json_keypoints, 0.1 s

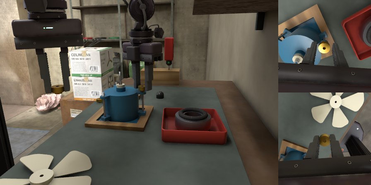R 409 -236 1026, 1 0 -100, -86 -51 0, 22. L 526 4 968, 0 0 -100, 86 -51 0, 33. Base. Camera 656 -604 1131, -22 93 -29, 98 22 -3
{"right": {"points": [408.7, -235.7, 1146.4, 427.6, -225.1, 1026.5, 391.2, -246.5, 1026.3]}, "left": {"points": [525.6, 4.1, 1088.0, 549.0, -9.4, 968.1, 503.1, 17.5, 967.9]}, "base": [0.0, 0.0, 0.000]}

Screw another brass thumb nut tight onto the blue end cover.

{"right": {"points": [408.7, -235.9, 1146.4, 418.0, -230.9, 1026.4, 400.8, -241.1, 1026.3]}, "left": {"points": [525.4, 4.2, 1087.2, 552.1, 2.8, 967.3, 499.0, 6.0, 967.2]}, "base": [0.1, 0.0, 0.000]}
